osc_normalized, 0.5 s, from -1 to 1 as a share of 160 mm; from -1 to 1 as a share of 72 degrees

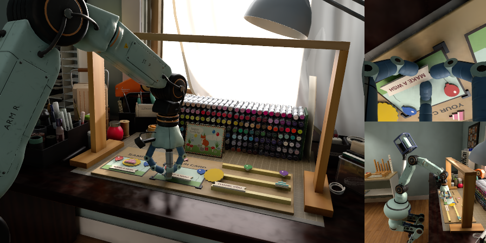R 469 -147 22, 0 0 -100, 87 50 0, 21, tips 0 -19 133, 13 8 130, -18 11 133. Base. Camera -275 -432 408, 91 30 -28, 32 -95 4

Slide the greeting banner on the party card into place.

[-0.002, 0.001, -0.046, 0.000, 0.000, 0.007, 0.91, 0.000, 0.000, 0.000, 0.000, 0.000, 0.000, 0.000, 0.000, 0.000, 0.000, 0.000, 0.000]
